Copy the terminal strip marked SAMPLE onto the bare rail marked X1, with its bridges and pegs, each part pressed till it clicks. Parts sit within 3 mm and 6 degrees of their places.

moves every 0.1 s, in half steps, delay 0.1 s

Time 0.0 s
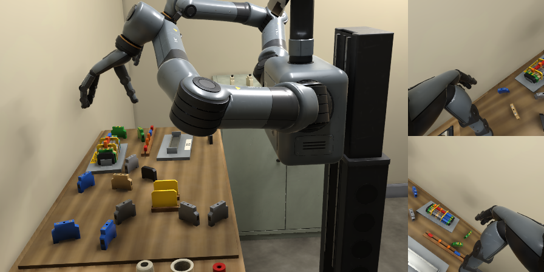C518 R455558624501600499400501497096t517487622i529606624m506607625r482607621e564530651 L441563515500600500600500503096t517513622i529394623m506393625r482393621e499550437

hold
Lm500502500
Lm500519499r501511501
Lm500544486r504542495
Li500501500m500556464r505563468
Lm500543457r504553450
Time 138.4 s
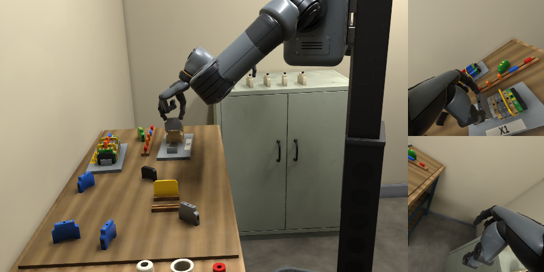C518 R545593729500600500407500536047t516503623i527589625m506544575r487540567e646556681 L471603606500600500599500516024t517482623i526428625m506455564r486457556e506557519

L498520502502500500500
L498540502502502502500
L498548502502502502500
L498544502
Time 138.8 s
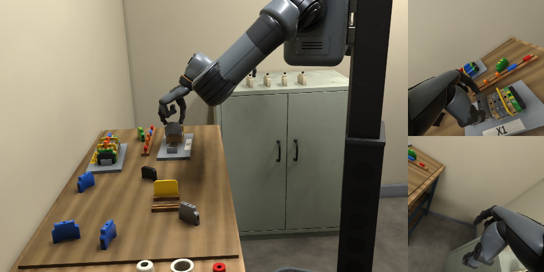C518 R545593730500600500407500536047t516503623i527589625m506544575r487540567e646556681 L470609606499600501599501515024t517482623i526428625m506455564r486457556e508559519

L500536504
L502528504
L502524504
L500522502e500500504
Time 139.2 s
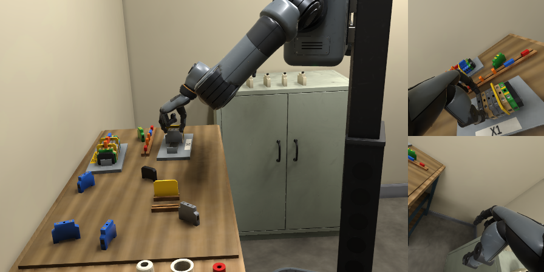C518 R545593730500600500407500536047t516503623i527589625m506544575r487540567e646556681 L470616607499600502599501515024t517482623i526428625m506455564r486457556e509561520

L500524500
L502534500
L502540500
L502544500t502481497
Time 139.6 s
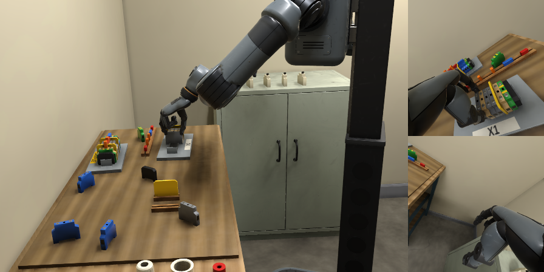C518 R546593729500600500407499536047t516503623i527589625m506544575r487540567e646556681 L470617608497600503599502515024t516482623i526429624m506455564r486457556e509561521

hold
L504538500
L502520498
L500502496
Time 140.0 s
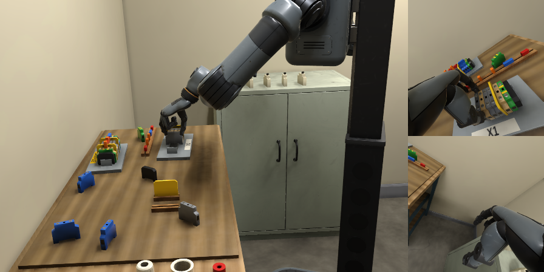C518 R546593729500600500407499536047t516503623i527589625m506544575r487540567e646556681 L470617608497600503599503516024t515482623i526429624m506455564r486457556e509561521

L498500496
hold
hold
L502502498
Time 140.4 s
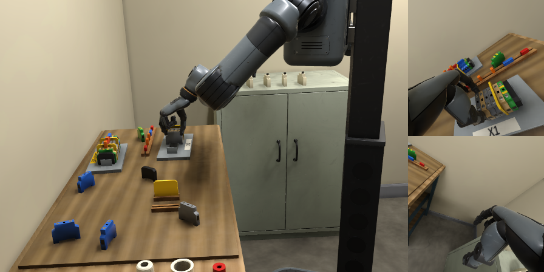C518 R545593730500600500407500536047t516503623i527589625m506544575r487540567e646556681 L470617607498600502599501515024t515483624i526430624m506455564r486457556e509561520

hold
L500502500e522524502
L500502500500500500500e550550509
Le566562515
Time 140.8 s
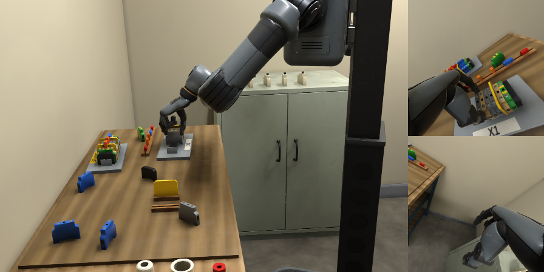C518 R545593730500600500407500536047t516503623i527589625m506544575r487540567e646556681 L470617608498600502599501516024t515483624i526430624m506455564r486457556e514566521

L500502500e572560521
Le576556527
L500502500e578550533
Le578544539
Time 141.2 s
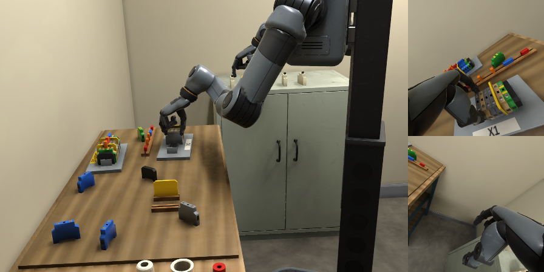C518 R545593729500600500407500536047t516503623i527589625m506544575r487540567e646556681 L470617607499600502599501516024t515483624i526430624m506455564r486457556e530578526

L500500500e578538545
Le577530549
L498500500500500502500e577522555
Lt502482497i499515496e573516557
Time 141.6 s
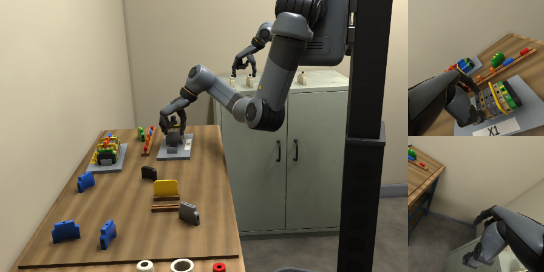C518 R545593730500600500407500536047t516503623i527589625m506544575r487540567e646556681 L470617607499600502599501516024t515484624i526430624m506455564r486457556e546584536

Lt501492499i500506499
L500496500498500500500t501500500i500499500
L498478496t500501500i500499500e480498486
L500456488500502500500t500502500i500498500e462494468
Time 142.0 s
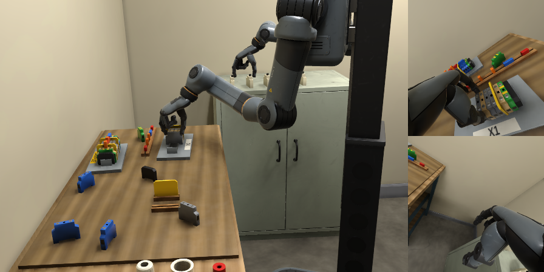C518 R545593730500600500407500536047t516503623i527589625m506544575r487540567e646556681 L470616607499600501599501516027t515485624i526428625m506455564r486457556e550585540

L504456456500508500500t500502500i500498500e471494434
L513474420500514500500t501505500i501493500m500501504r500501503e509498416
L515486398500516498500t501509500i501488500m500501507r500501505e541500410
L515492392500518498500t501511500i501485500m500502507r500501505
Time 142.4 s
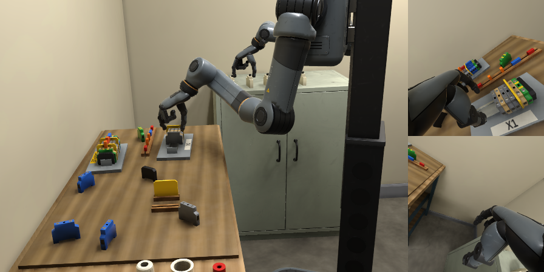C518 R545593730500600500407500536047t516503623i527589625m506544575r487540567e646556681 L472609593499600502600501507034t516490624i526421625m506456567r487458559e550584524

L513496392500518500500m500500506r500501505
L513498394498516500500m500500504r500501505
L513498396498516500500i500498500m500499503r500501504
L513498394498518500500r500501503
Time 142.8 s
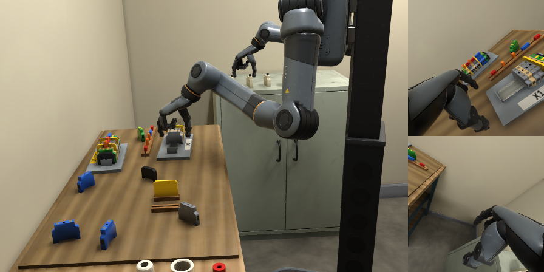C518 R545593730500600500407500536047t516503623i527589625m506544575r487540567e646556681 L475608570499600501600501494048t516498624i527411625m506456574r487459565e561580504

L513498394500518500500m500500501
L513498396500516500500m500500501
L513500396500516500500
L511502394498516500500
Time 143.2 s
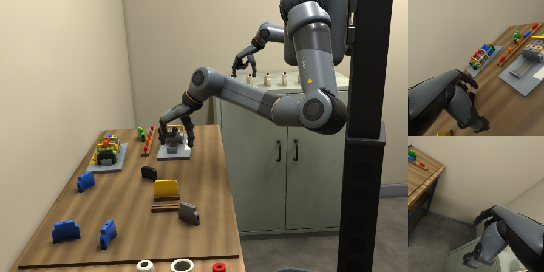C518 R545593729500600500407500536047t516503623i527589625m506544575r487540567e646556681 L477608547499600502598501481048t516498624i527410625m506456575r487460566e573568487

L511502394498516500500
L513502394498516498500
L513502394500518498500
L513502394500518500500
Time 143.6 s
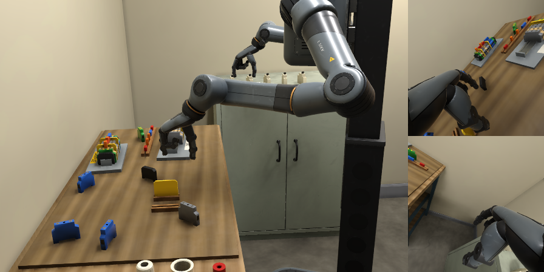C518 R545593730500600500407500536047t516503623i527589625m506544575r487540567e646556681 L480608525500600501595500468048t516498624i527410625m506456575r487460566e582552474

L515504394498516500500
L515506394498516500500
L513506394498516500500e508416470
L511506394500516500500e512454488
